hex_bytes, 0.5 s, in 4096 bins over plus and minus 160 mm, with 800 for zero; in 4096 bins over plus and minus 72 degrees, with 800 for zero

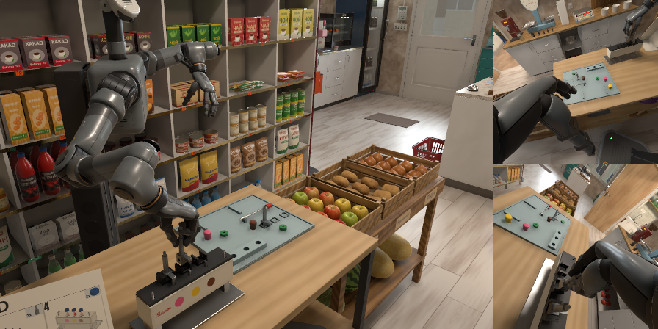R -162 547 805, 0 100 0, 85 0 53, 5, tips 16 34 123, 24 55 125, 6 55 124, -14 43 57. L -194 396 1466, -34 92 -18, -80 -19 56, 96, tips 17 13 122, 29 -106 123, 6 -107 125, -18 -107 121. Base. Camera 1616, 0 40 92, 100 0 0

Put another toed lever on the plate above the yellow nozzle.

80A81981180782C861FFF800800800800800800800800800800800800800800800800800800000800800800800800800800800800800800800800800800
